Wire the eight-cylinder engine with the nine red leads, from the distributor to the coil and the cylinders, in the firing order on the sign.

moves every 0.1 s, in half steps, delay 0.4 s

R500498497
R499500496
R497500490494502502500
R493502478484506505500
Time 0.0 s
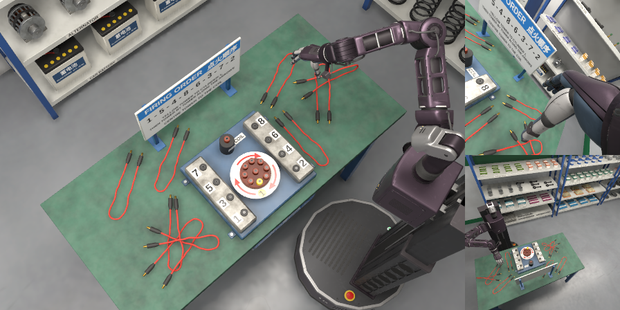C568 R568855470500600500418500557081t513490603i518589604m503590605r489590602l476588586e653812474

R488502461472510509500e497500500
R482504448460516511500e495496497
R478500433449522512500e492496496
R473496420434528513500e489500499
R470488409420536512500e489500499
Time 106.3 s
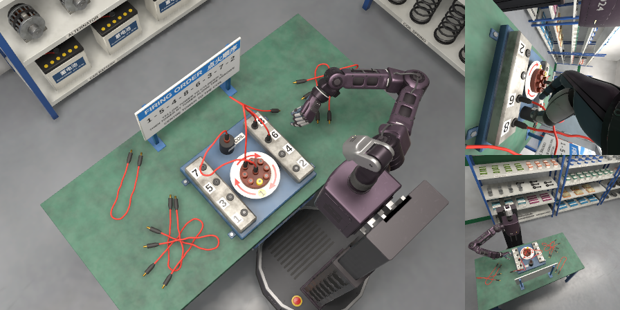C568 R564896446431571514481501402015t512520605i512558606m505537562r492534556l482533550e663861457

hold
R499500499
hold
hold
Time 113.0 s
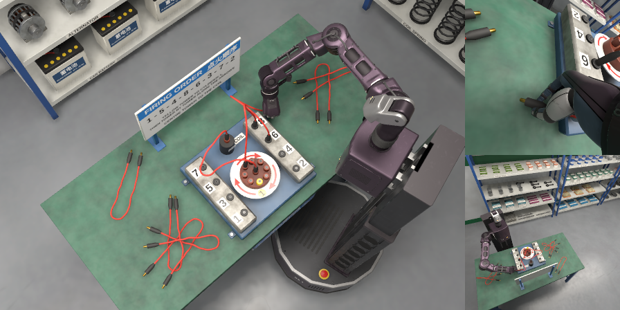C568 R548931469502596529519529406005t513526604i514549605m505537561r492533554l482533549e595852497

hold
Rm500500497r500500498l500501498
hold
hold
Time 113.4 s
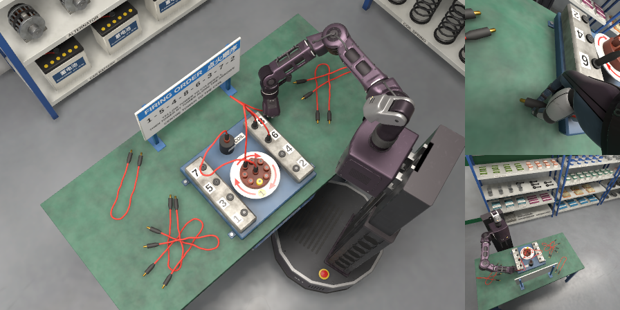C568 R548931469502596529519529406004t513526604i514549605m505537558r492533552l482533547e595852497

Rm500501498r499501498l500500498
hold
hold
hold
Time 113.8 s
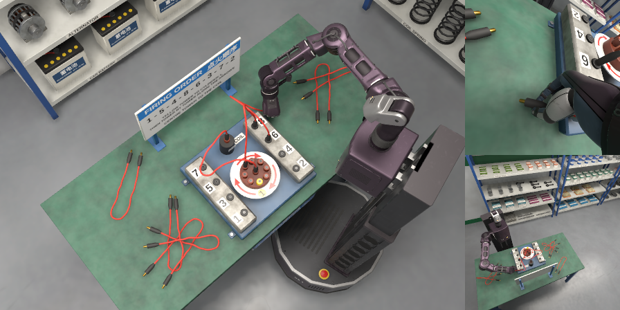C568 R548931469502596529519529406004t513526604i515549605m505537554r492534549l482534544e595852497

Rr500501499l500501500
hold
hold
hold
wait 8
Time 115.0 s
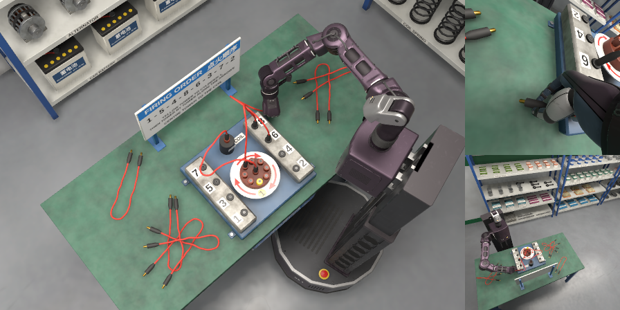C568 R548931469502596529519529406004t513526604i515549605m505538553r491535547l482535543e595852497

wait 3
R501474497499498503500t502518494i502482492r500501500
R501446495496496505500t503527488i504474486
R504414484495494508500t503528487i504472485
R509398469495492508500i506472485e526444512
R512386446495490510500e524436509
R516386427495490510500e518436503
R519386416495490510500e513440499
